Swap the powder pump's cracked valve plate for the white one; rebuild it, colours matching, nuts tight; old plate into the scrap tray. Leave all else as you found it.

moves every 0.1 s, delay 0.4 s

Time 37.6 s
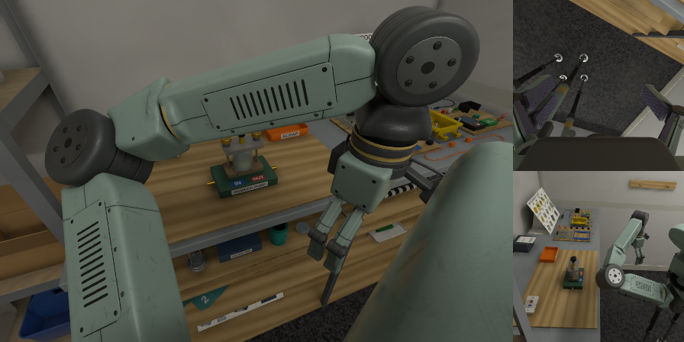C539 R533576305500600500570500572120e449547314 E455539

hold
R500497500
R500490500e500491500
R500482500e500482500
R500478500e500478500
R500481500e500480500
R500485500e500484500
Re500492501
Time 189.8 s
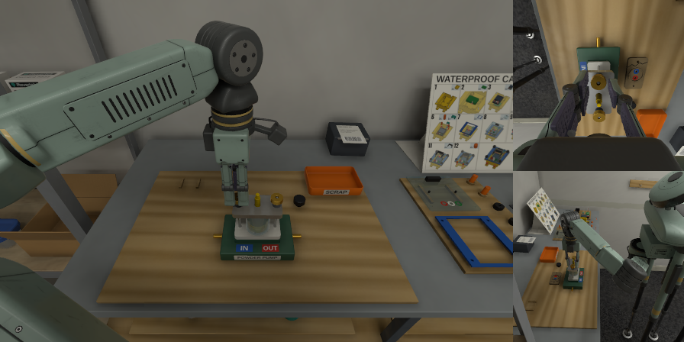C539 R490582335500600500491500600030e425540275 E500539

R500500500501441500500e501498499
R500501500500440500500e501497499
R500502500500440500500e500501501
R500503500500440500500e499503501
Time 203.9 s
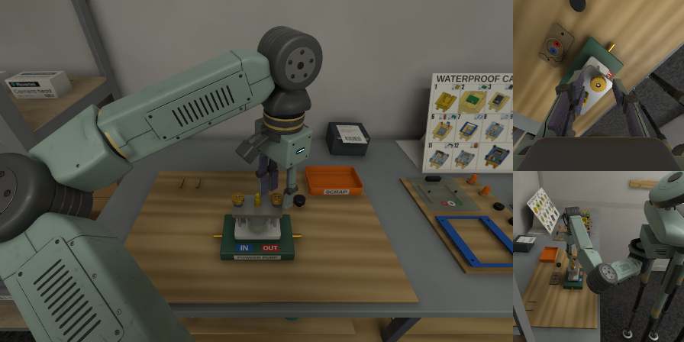C539 R510583335500600500562500422046e433553299 E500539

R520517531501449500500
R520519530501450500500e519499518
R519521529501449500500e518513525
R518525528501449500500e517515524
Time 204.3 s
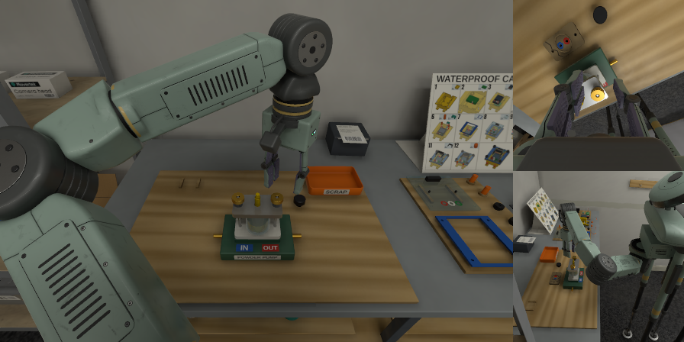C539 R515582343500600499590500457046e438545300 E500539

R516529525501449500500
R514531521501450499500e512514516
R509527513501460499500e506517512
R504522506501471500500e501511506
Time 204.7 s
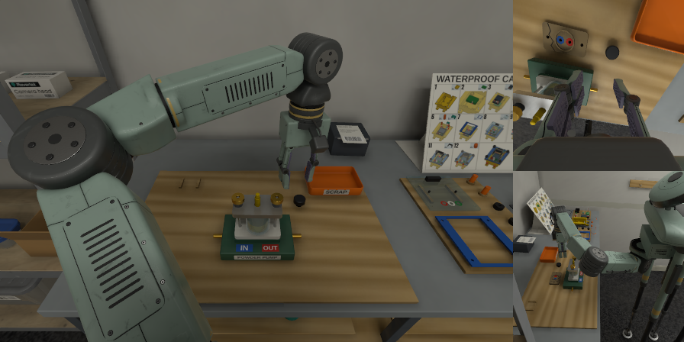C539 R523590355499600499595501530046e447544308 E500539

R502512502501484500500e500502501
Re500500500
hold
hold
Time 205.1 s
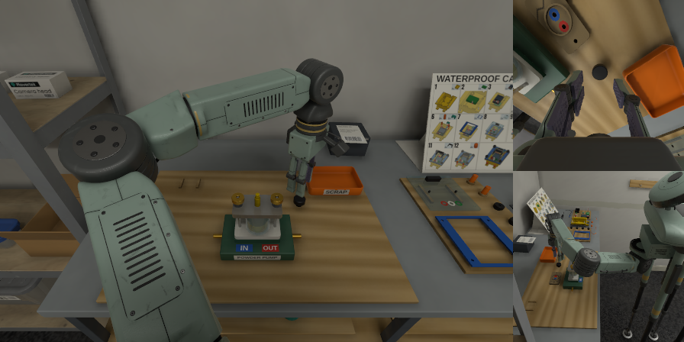C539 R528602363500600499557501582046e452549314 E500539

hold
hold
R500507500
R500515500
R500522500
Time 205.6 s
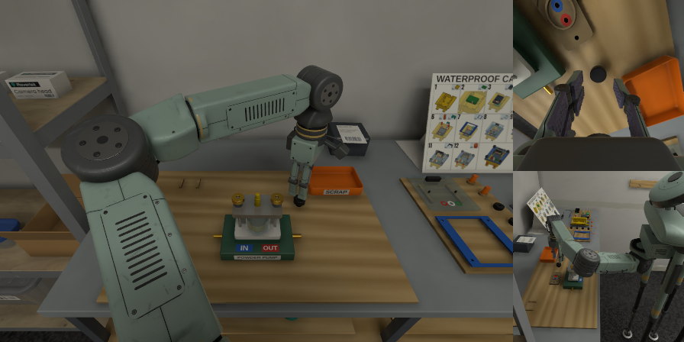C539 R528604363500600500550500587046e452550315 E500539

R499524500
R500520500
R500514500500500500476
R500507500
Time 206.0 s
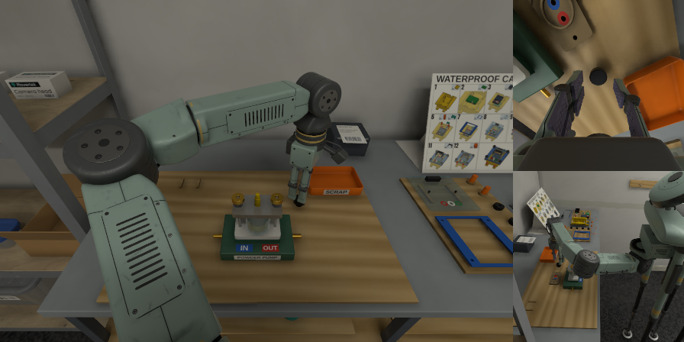C539 R528608363500600500550500587046e452551315 E500539

hold
R500501500
hold
hold
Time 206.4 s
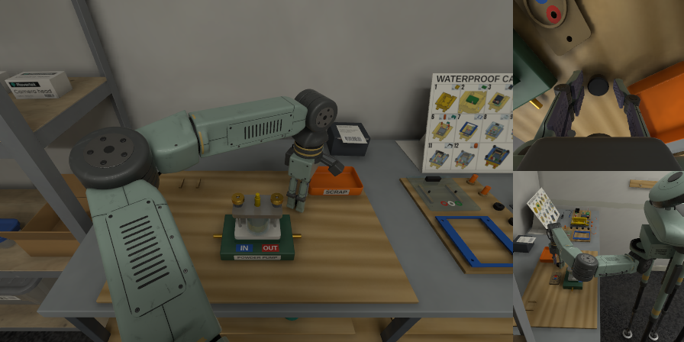C539 R528616363500600500550500587045e451555316 E500539

hold
R500500500500500500491
hold
hold
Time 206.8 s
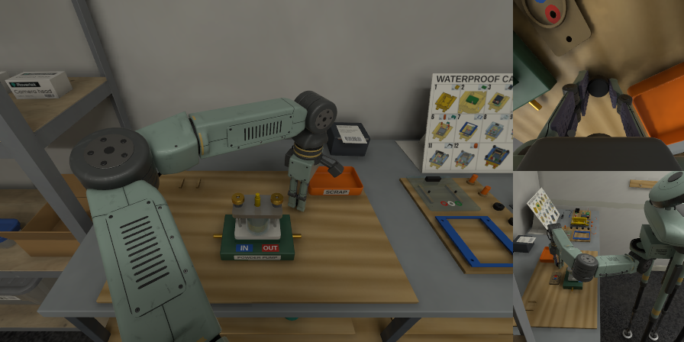C539 R528616363500600500550500587030e451555316 E500539

R500491500500499500500
R499480499500497500500
R497466497500493500500
R493457494500490500500
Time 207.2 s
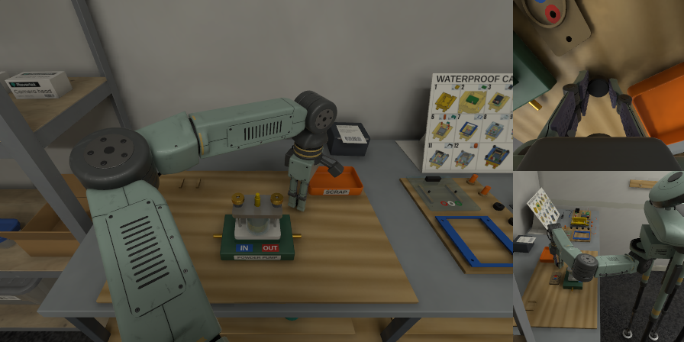C539 R528616363500600500550500587029e451555316 E500539

R488454488500488500500
R482456482500488500500e487490485
R477460477499488500500e482495482
R473465474499487500500e480489476
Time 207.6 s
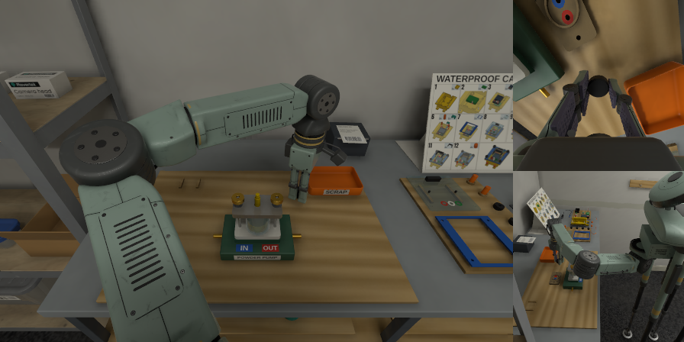C539 R527606362500600500543500590029e451551315 E500539

R470468471499487501500
R468471469499487501500
R468475469499488500500
R470478471499489500500
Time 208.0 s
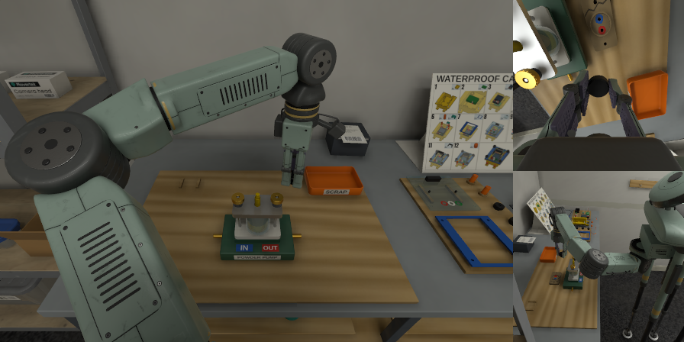C539 R519587354501600501526499596029e445545307 E500539

R476482476499491500500
R484488484499493501500
R492494492
hold
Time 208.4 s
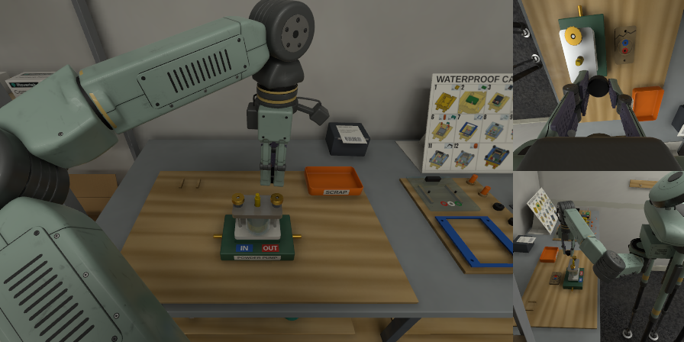C539 R506575341500600501508499600029e435540293 E500539

R500500500500500500500
hold
R500502500
R500509500
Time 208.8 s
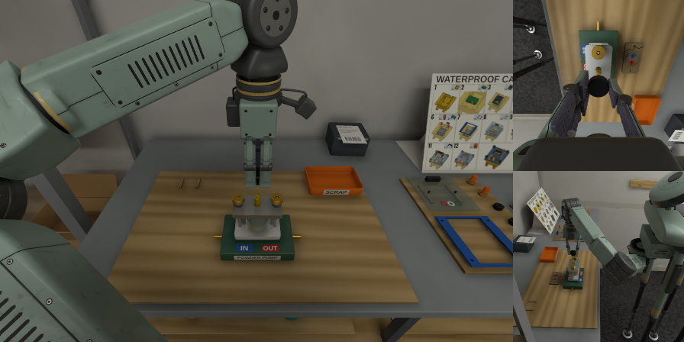C539 R500571335500600500500500600029e431538284 E500539

R500515500
R500517501
R500516501
R500513500500500499500
R500509500
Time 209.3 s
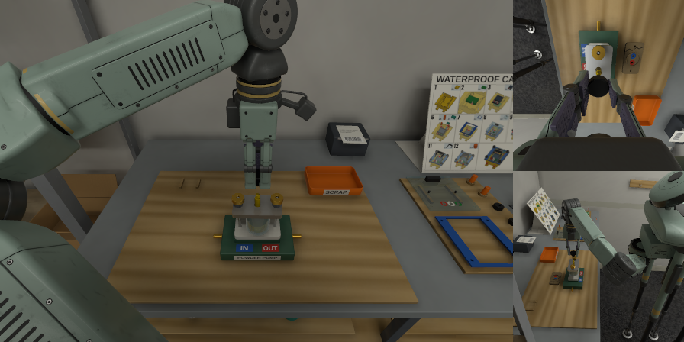C539 R500572335500600500500500600029e431538284 E500539

R500504500
hold
hold
R500503500
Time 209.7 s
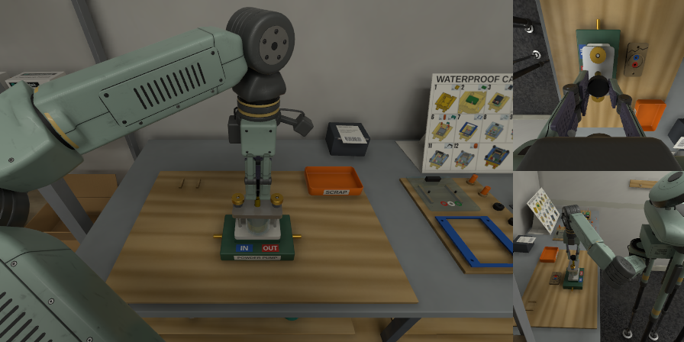C539 R500579335500600500500500600029e429541285 E500539

R500507500
R500509500
R500511500
R499515500
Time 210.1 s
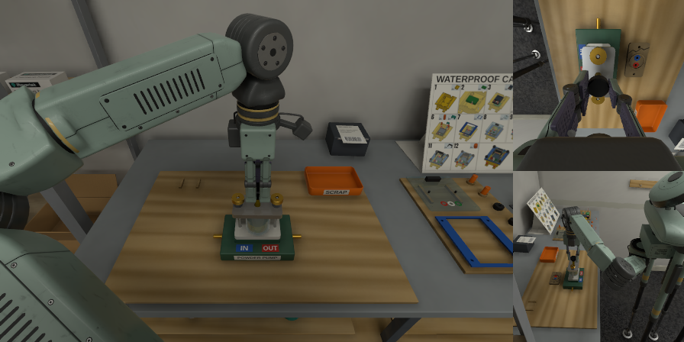C539 R500580335500600500500500600029e429542285 E500539

R499518500
hold
hold
R500516500
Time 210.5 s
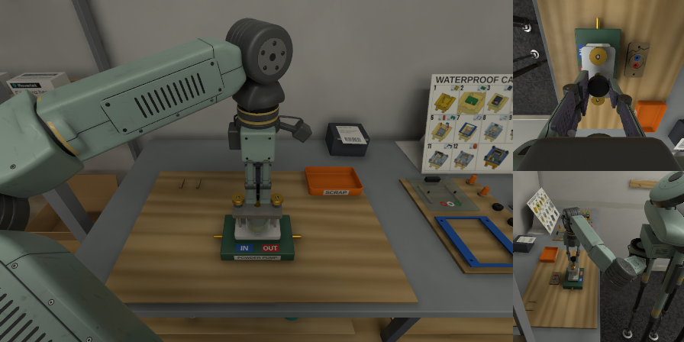C539 R500581336500600501500499600029e428543285 E500539

hold
R500514500
R500507500
R500498500
R500489500
R500482500
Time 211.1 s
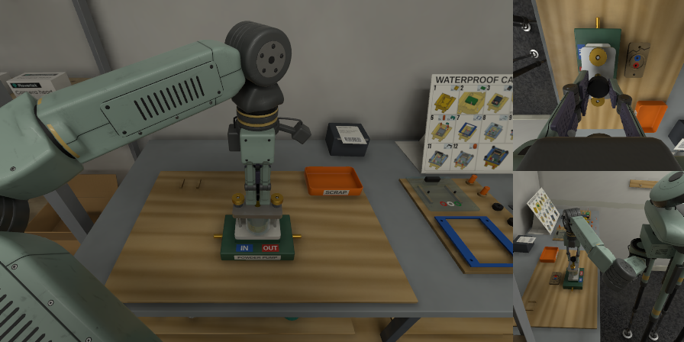C539 R500582336501600501500499600029e428543285 E500539

R500486499
hold
R500499500
hold
